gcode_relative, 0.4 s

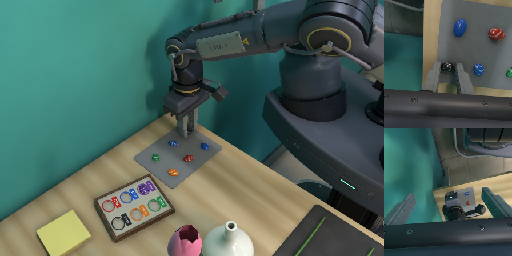R 189 -300 1022, 0 0 -100, 0 100 0, 110. L 332 -286 755, 0 1 -100, 98 20 0, 24. Camera 725 245 1366, -45 -58 -68, -79 61 0

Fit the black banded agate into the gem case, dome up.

T1 G91 G1 X-0.4 Y0.0 Z0.1
T2 G91 G1 X30.0 Y14.5 Z27.6 A0.1 B-0.4 C-13.0 S21.3
